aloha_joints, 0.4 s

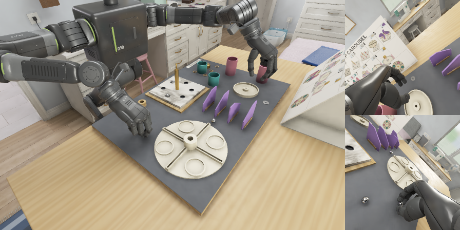R joints 120 71 -120 120 -111 49 -137, 476 -257 911, 0 0 -100, 97 25 0, 9, tips 15 33 124, 24 57 126, 6 57 125, -10 40 65, -21 39 59. L joints 96 25 -74 71 57 -79 44, 671 162 989, 0 1 -100, -100 0 0, 26, tips 15 -26 124, 24 -67 125, 7 -67 125, -10 -40 66, -21 -39 59. Torso joints 230. Base. Camera 841 -497 1341, -51 55 -66, 76 65 -5
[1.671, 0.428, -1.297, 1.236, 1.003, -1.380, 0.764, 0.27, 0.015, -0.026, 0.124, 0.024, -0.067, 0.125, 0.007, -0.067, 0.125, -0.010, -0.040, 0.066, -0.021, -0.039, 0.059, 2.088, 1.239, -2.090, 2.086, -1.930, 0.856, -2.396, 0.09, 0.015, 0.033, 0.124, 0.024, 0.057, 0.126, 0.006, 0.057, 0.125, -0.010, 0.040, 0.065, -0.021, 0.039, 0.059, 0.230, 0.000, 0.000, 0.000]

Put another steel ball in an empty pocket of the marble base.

[1.670, 0.428, -1.297, 1.236, 1.003, -1.380, 0.764, 0.27, 0.015, -0.026, 0.124, 0.024, -0.067, 0.125, 0.007, -0.067, 0.125, -0.010, -0.041, 0.065, -0.021, -0.039, 0.059, 2.102, 1.217, -2.071, 2.099, -1.920, 0.885, -2.368, 0.00, 0.016, 0.045, 0.120, 0.023, 0.051, 0.124, 0.006, 0.052, 0.124, -0.010, 0.040, 0.061, -0.020, 0.039, 0.056, 0.230, 0.000, 0.000, 0.000]
